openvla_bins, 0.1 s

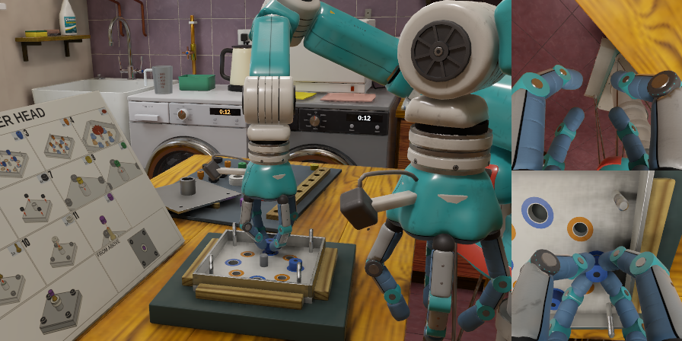R 20 106 823, 1 96 27, 85 -15 50, 12, tips 0 -12 121, 12 0 122, 0 14 122, -14 0 121. L 148 117 452, 0 96 27, -96 -7 26, 38, tips 0 25 123, 25 0 123, 0 -26 123, -25 0 123. Base. Camera 383, -1 -96 -27

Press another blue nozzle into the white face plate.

128 132 129 128 129 128 0 127 128 129 128 128 128 128 128 128 128 128 128 128 128 128 128 128 128 77 128 128 128 128 128 128 128 128 128 128 128 128 128 128 128
